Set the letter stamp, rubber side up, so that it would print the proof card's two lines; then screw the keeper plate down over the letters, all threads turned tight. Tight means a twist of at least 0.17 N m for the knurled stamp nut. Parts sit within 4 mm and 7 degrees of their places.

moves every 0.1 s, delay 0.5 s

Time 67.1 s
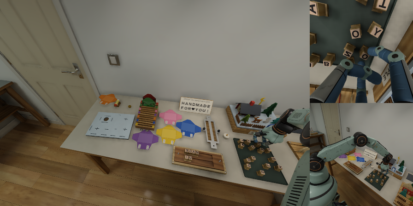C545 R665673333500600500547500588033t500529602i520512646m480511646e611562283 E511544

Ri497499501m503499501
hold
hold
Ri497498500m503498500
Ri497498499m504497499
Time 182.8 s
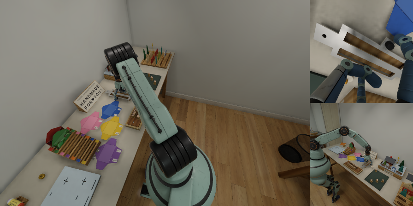C551 R440674415500600500404500528101t500526596i565538646m436537646e470559351 E427551

R500498500i491496502m510496502
R500487500t500499499i489497502m511497502
R501474499500502500500i487499502m512499502
R504468494500509500500i486501502m513501502
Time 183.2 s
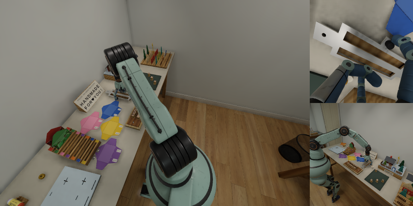C551 R440674415500600500404500528097t500527597i563536646m439535646e470559351 E427551

R509468488500518500500
R516476479500525500500
R521486471499530500500
R525494466499531500500
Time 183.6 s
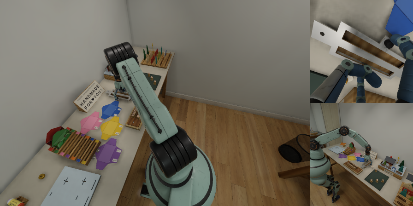C551 R440670415500600500404500528094t500525596i562533646m440533647e471556350 E427551

R526497464499531500500
R527499463499531500500
R527500463500531500500
R527500463500531500500
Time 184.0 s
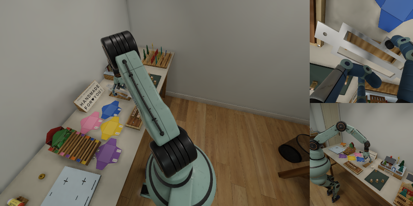C551 R445659408500600500416500555095t500525595i562536646m439535647e475543343 E427551

R526500463499531500500
R525501465499531500500
R524502467499530500500
R520504473499527499500
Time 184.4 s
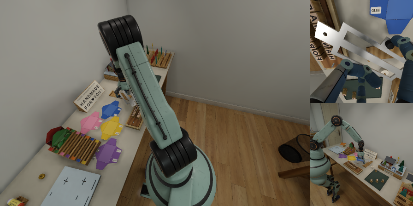C551 R456658392500600500450500587095t500525595i562536646m439535647e480531334 E427551

R515505480499523499500
R508507489500516500500
R503508495500510500500
R501505498
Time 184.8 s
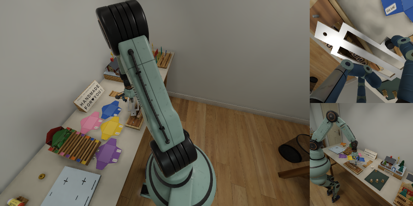C551 R467658376500600500496500600095t500525595i562536646m439535647e485524327 E427551

hold
hold
R500499501499500500500
R499499501498500500500
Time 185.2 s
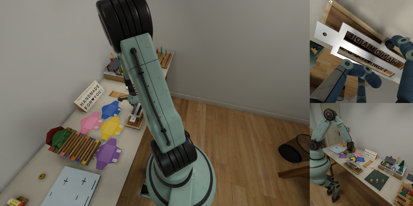C551 R473661369500600499525501597095t500525595i562536646m439535647e485523326 E427551

R499499501497500500500
hold
R500500500
R500501500
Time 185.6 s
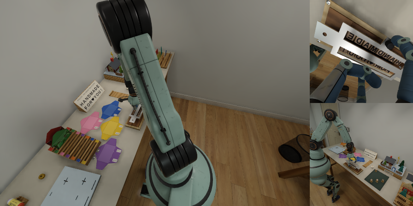C551 R473661369500600499528501596095t500525595i562536646m439535647e485523327 E427551

R500503500
R500504500
R500505500
R500505500
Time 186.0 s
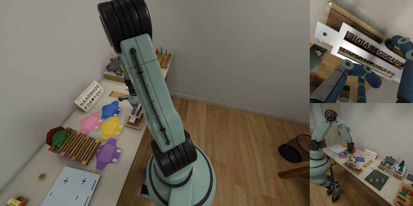C551 R473661369500600496528504596095t500525595i562536646m439535647e485524328 E427551

R500505500
R500505500
R500505500
R500505500
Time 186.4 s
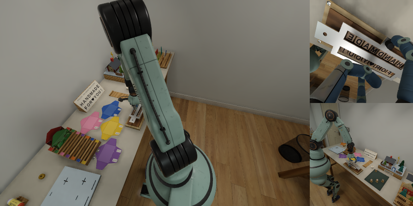C551 R473663369500600496528504596095t500525595i562536646m439535647e485525329 E427551

R500505500
R500506500
R500506500
R500506500
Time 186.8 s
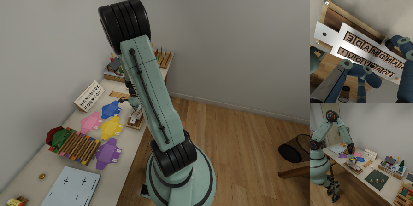C551 R473665369500600496528504596095t500525595i562536646m439535647e484526330 E427551

R500505500
R500503500
hold
hold
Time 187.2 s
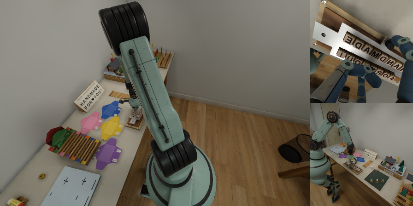C551 R473668369500600496528504596095t500525595i562536646m439535647e483528332 E427551

Ri500500501m500500501
Rt500501501i497498502m503498502
Ri496498503
Rt500501502i496499503m504499503
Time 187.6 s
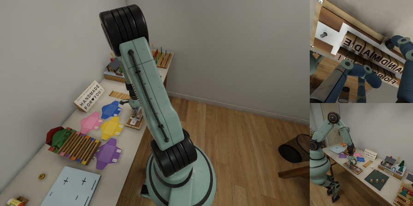C551 R473670369500600496528504596095t500525595i562536646m439535647e483529333 E427551

Rt500501502
Ri498502501m503501502
Rt500499498i502504499m500503500
hold
Ri505502498m492504497
Rm489504496
Rm492503497
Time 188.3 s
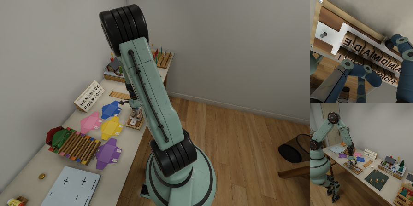C551 R473670369500600496528504596098t500527598i563537649m438536649e483529333 E427551

Ri502500500m498501500
R500498500t500493519i495497500m507496501
R500487500t500458548i490494500m512493501
R500472499500499500500t500449547
R498457498500492501500i491494500m509495500
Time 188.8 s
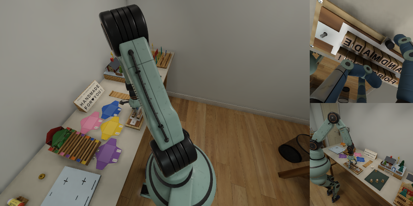C551 R473670369500600496528504596106t500525595i567540647m430540646e483529333 E427551

R495446496500483501500i491494499m509495499
R489442490500473501500t500458502i490494500m509495500
R481444484500466501500t500466500i490494500m509494500
R472450477500459501500t500486498i489494500m510494500
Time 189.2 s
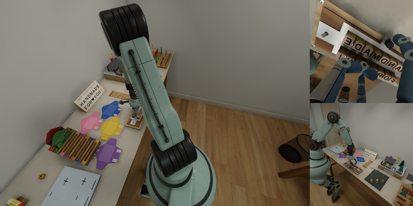C551 R473666369500600496528504596081t500505630i561535647m438536647e485525329 E427551

R465458471500455501500t500507498i490494500m510494500
R460469467500453501500t500511500i490494500m510494500
R457477465500452501500t500512500i490494500m510494500
R455484464500452502500t500512500i489494500m510494500
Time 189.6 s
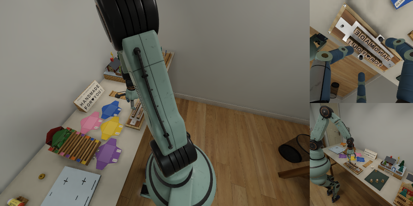C551 R469643366499600496498504600091t500456649i550529647m449530647e491514311 E427551

R454489463499452502500t500512500i489494500m511494500
R453493461499453501500t500512500i490494500m511494500
R452495461500453502500t500505500i495497500m509495500
R451498460500452502500t500505500i496498500m505497500
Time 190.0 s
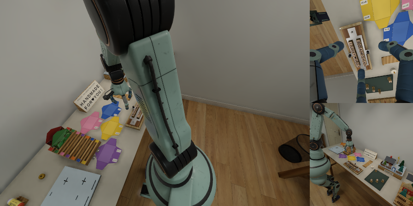C551 R454626353500600497436502577074t500455647i538522647m460523647e493509297 E427551

R451499460500452502500t500503499i496498499m503498499
R450500460500453502500t500510497i488493496m510494496
R450501459500452501500t500501500i499500500m501499500
R451502459500453501500
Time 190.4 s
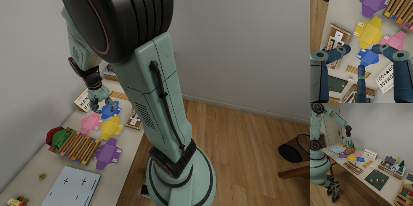C551 R434621337501600498401501516045t500470647i526515647m473516647e490509293 E427551

R451502460499453501500i505503502
R452502460499453501500
R451503460500452502500
R452504461500452502500
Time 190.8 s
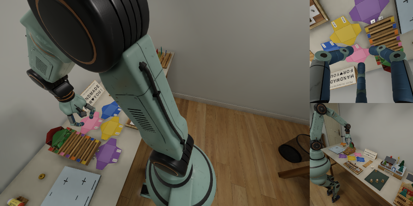C551 R413620320500600499415500447028t500477645i518511645m480511645e480513292 E427551

R454506462500453501500
R455509463500453501500
R457512465500453501500
R459516467500452501500
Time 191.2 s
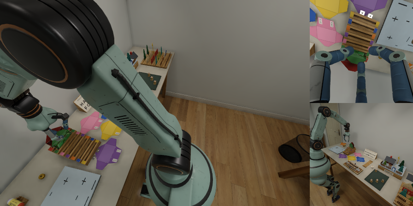C551 R392621302501600499471499404036t500474647i522513647m477513647e467519289 E427551

R462522470500452501500
R468533474500453501500
R475545480500456501500
R486556490500470501500
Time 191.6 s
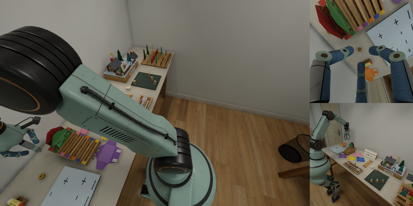C551 R372624286501600499540499408036t500474647i522513647m477513647e451531283 E427551

R495561497500486502500
R500559500500495501500
R500550501
R500538501
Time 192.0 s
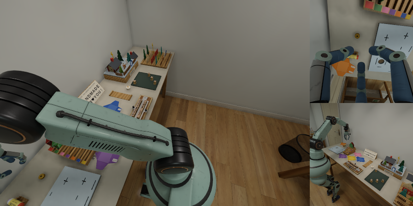C551 R357635273501600500590499457036t500474647i522513647m477513647e438547278 E427551

R500526501
R501513500
R500504500
hold
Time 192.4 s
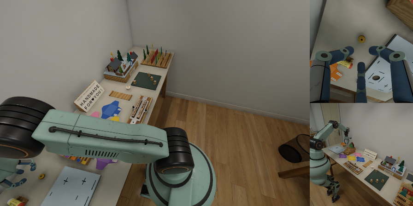C551 R355660271501600500597499477036t500474647i522513647m477513647e431558277 E427551

hold
R501505501t500501500i499499500m501500500
R501511501t500506498i493496497m508496497
R500513501t500501500i499499500m501500500
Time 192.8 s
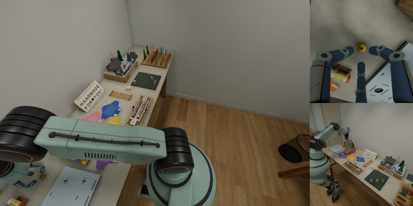C551 R355670272500600500597500477036t500474647i522513647m477513647e430562277 E427551

R500513501t500507497i491495496m509495496
R500512501t500499501i501501501m499500501
R500510500i502501501m498501501
R500508500
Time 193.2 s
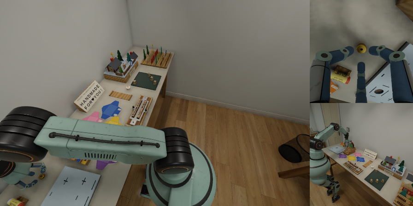C551 R355672272500600500597500476032t500476646i521512646m479512646e429563277 E427551

R500505500
R500502500
hold
Ri501501501m499501501
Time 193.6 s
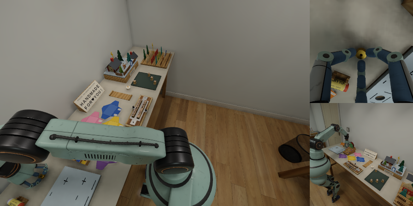C551 R355677272500600500597500476027t500478646i518511645m482510645e428566277 E427551

hold
Rt500504501i497498501m503498501
Rt500505500
R500502500t500505500i496498500m504498500
Rt500506500i495497500m505497500
Rt500501499i498499499m502499499
Rt500508496i489494494m511493494
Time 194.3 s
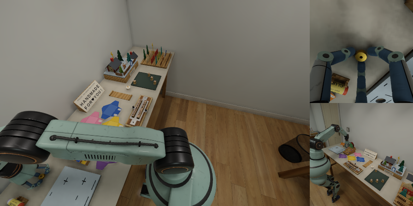C551 R355678272500600500597500476030t500477647i520511646m480511646e428567277 E427551

Rt500516491i480488487m521488487
Rt500521489i475485483m526485483
Rt500520489i476486484
hold
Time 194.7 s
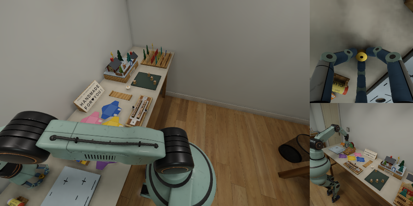C551 R355678272500600500597500476022t500482647i517510647m483510647e428567277 E427551

hold
R501487500500500500500
R501472500
R501457500
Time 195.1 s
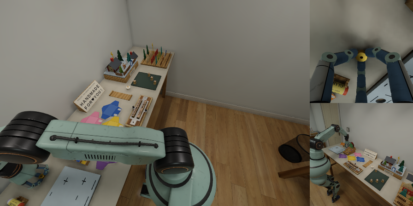C551 R355678272500600500597500476018t500484646i515508645m485509646e428567277 E427551

R502448501500501500500
R505442504500503500500
R510440507500505500500
R518442512500507499500
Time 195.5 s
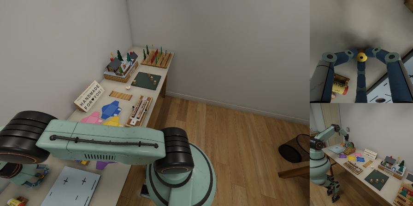C551 R356674272500600500597500476018t500484646i515508645m485509646e430563277 E427551

R526447517500509499500
R534454524500512499500
R540462528500514499500
R545472532500515499500
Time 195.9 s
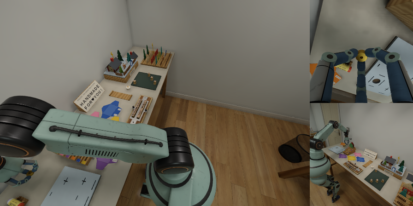C551 R357652273499600500596501474018t500484646i515508645m485509646e437548278 E427551

R549480534500516499500
R551487535500517499500
R551493536500517499500
R552497537500517499500
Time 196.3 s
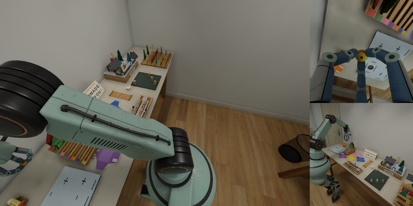C551 R369630282499600500591501459018t500484646i515508645m485509646e452530283 E427551

R553498537500518499500
R552500536500518499500
R552501536501517499500
R553502537501517499500
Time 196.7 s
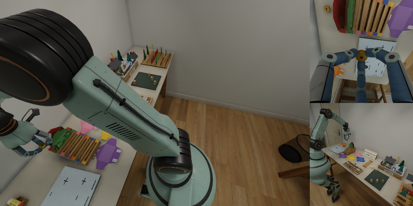C551 R390621296499600500579500438018t500484646i515508645m485509646e470517288 E427551

R553502537500517499500
R552505537500517499500
R551508536501517499500
R551513536501517499500
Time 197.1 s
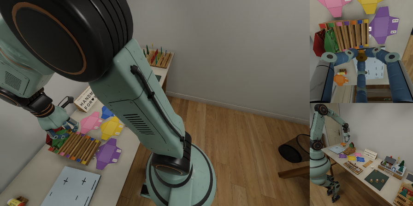C551 R413621312499600499560500420018t500484646i515508645m485509646e485510290 E427551

R549518535501517499500
R546526533501516499500
R543535531500515499500
R534545525500512499500
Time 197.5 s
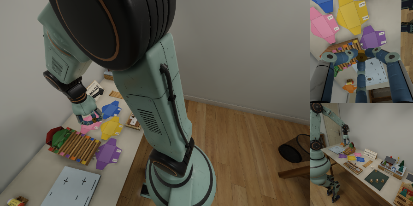C551 R435622327499600499538499408018t500484646i515508645m485509646e496507289 E427551

R525552519501510499500
R517553512501507499500
R509547507501504500500
R504536503501502500500
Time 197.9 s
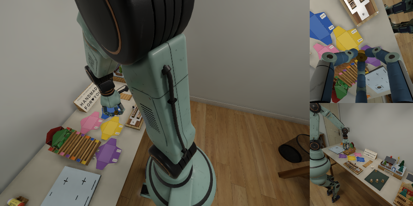C551 R456631342499600499514499401018t500484646i515508645m485509646e495508295 E427551

R502524501
R501512500
hold
hold
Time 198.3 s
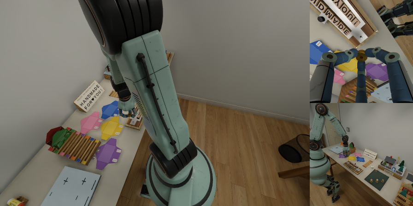C551 R466652349500600499501499400018t500484646i515508645m485509646e486516311 E427551

R500505500500498500500
R500509500500496500500
R500511500500495500500
R500511499500495500500
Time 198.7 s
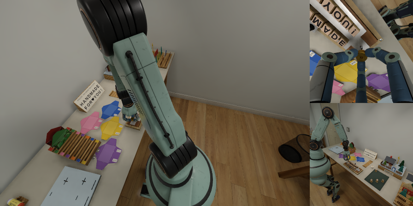C551 R467661349500600500500500400018t500484646i515508645m485509646e482519316 E427551

R500509499
R500506500
R500504501
R500504500
